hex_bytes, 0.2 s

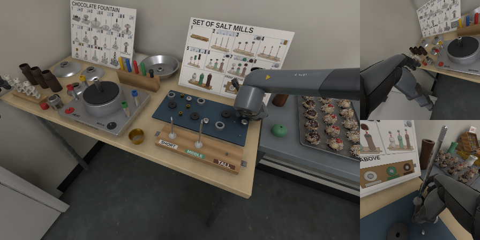R 273 516 481, -13 91 38, 97 5 22, 23, tips 17 19 107, 26 73 109, 6 44 75, -13 41 67. L -452 283 315, -1 100 1, 47 1 -88, 96, tips 17 13 122, 29 -106 123, 6 -107 125, -18 -107 121. Base. Head 0 49. Camera 1391, 0 75 66, 100 0 0

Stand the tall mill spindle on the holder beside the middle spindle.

7FC7FD846800800800C42800800800800800800800800800800800800800800800800800800000800800800800800800800800800800800800800800800800800
